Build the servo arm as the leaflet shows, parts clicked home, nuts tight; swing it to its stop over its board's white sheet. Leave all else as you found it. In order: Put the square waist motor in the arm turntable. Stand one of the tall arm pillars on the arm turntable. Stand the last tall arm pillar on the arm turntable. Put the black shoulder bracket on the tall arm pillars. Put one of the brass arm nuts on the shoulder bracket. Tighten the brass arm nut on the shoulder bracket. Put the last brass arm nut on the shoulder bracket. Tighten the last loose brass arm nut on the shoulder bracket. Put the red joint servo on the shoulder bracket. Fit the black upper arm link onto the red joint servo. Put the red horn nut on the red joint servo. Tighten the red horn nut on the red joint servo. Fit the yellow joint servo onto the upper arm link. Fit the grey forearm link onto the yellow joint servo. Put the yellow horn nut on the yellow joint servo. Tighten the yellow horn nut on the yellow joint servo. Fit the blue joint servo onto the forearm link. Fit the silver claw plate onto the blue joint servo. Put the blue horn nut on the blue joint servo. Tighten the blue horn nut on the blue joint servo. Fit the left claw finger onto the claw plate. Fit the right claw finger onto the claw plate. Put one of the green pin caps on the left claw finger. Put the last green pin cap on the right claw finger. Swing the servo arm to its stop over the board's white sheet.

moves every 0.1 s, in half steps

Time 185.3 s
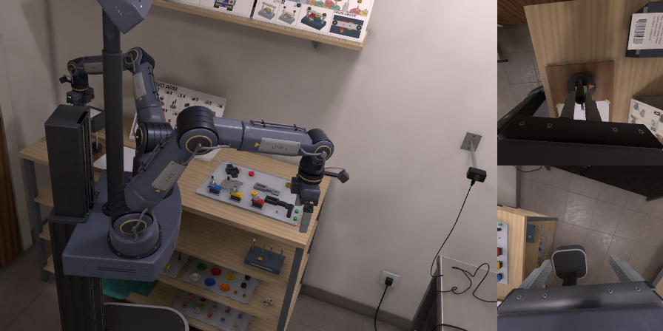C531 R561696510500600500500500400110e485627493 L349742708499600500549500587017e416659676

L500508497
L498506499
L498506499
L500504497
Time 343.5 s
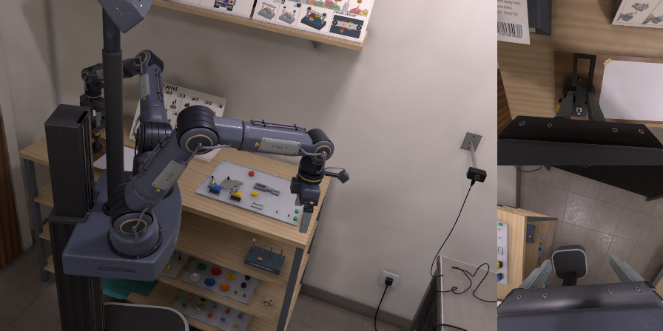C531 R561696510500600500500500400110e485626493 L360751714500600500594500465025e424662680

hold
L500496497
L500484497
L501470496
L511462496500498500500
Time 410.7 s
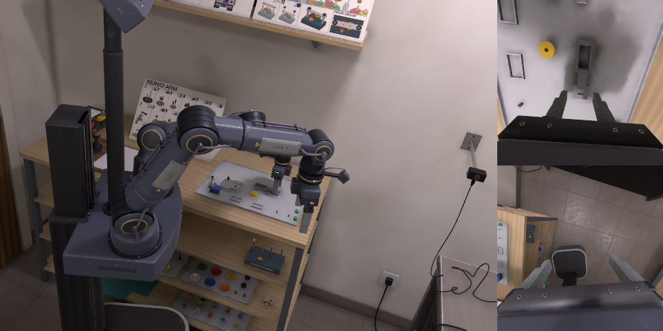C531 R561696510500600500500500400110e485626492 L565776661500600500534500594048e525677607

hold
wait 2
L498498503
hold
hold
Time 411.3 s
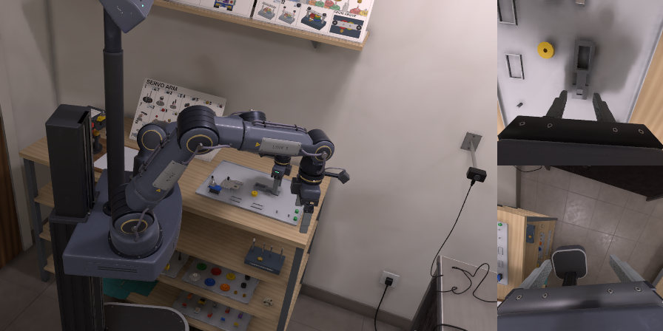C531 R561696510500600500500500400110e485626492 L565776661500600500534500594048e525677607

hold
L498512499
L498526499
L498524499
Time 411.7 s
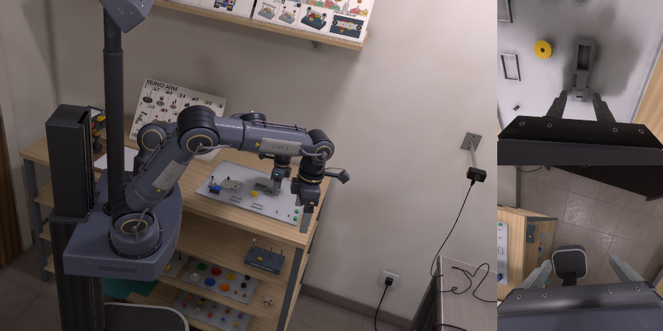C531 R561696510500600500500500400110e485626492 L565779661500600500534500594048e526678608

L498514499
hold
L497500500
L497498500500500500472
hold
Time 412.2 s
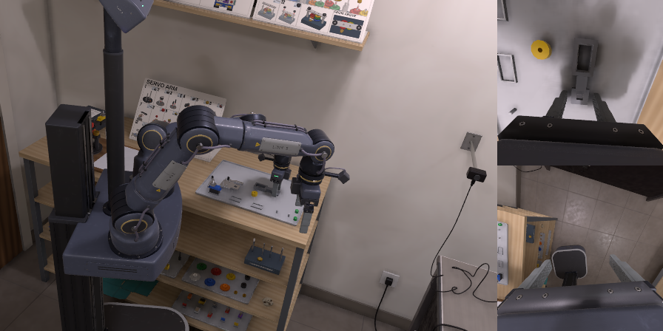C531 R561696510500600500500500400110e485626492 L565781661500600500534500594048e526680608

hold
hold
hold
hold
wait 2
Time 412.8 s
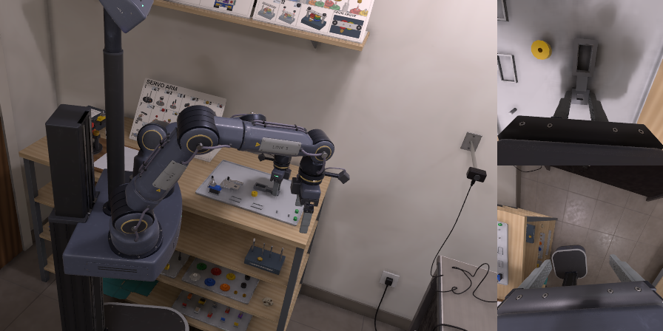C531 R561696510500600500500500400110e485626492 L565781661500600500534500594032e526680608

L498494499
L498486499
L494466501
L485448503500504500500e493470490
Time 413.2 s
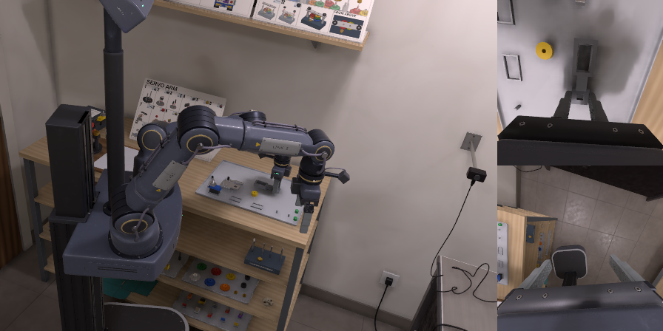C531 R561696510500600500500500400110e485626492 L565777662500600500534500594032e525677608

L460452512500510500500
L433468522500514500500
L414478527500518500500
L404478530500522500500
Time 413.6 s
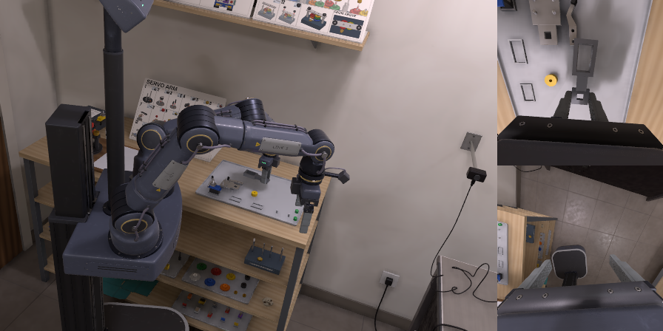C531 R561696510500600500500500400110e485626492 L552770666501600500543500590032e522666608

L400478532500524503500
L397480532500524503500e475458529
L397480532500522500500e473460532
L399478533500522500500
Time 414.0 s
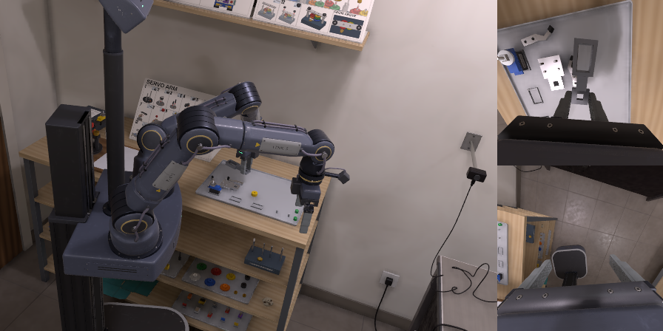C531 R561696510500600500500500400110e485626492 L530765673500600500558500581032e516656615

L400478532500522500500
L397480532499524502500
L397480532500524503500
L399478533502522501500
